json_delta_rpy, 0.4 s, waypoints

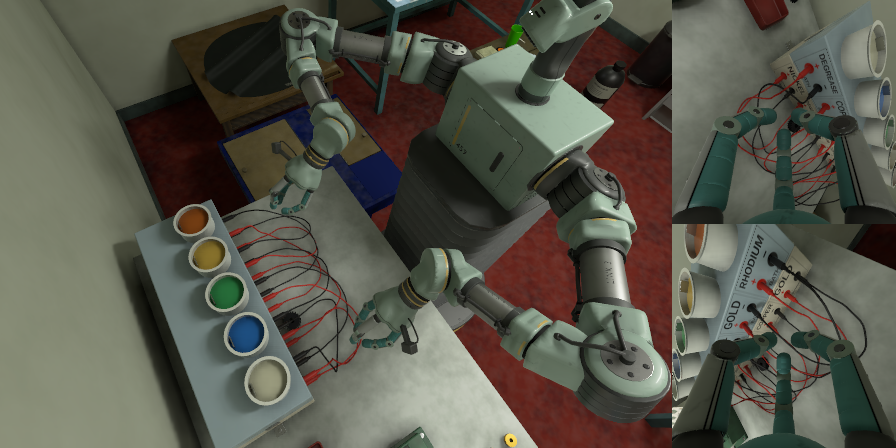R 534 -190 990, 67 1 -74, -74 0 -67, 20, tips 0 -18 147, 16 9 146, -16 9 146. L 534 191 992, 67 0 -74, 74 0 67, 20, tips 0 18 147, 15 -9 146, -16 -9 147. Base. Camera 678 296 1788, -26 -40 -88, -86 51 2

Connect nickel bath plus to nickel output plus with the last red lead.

{"done": true}
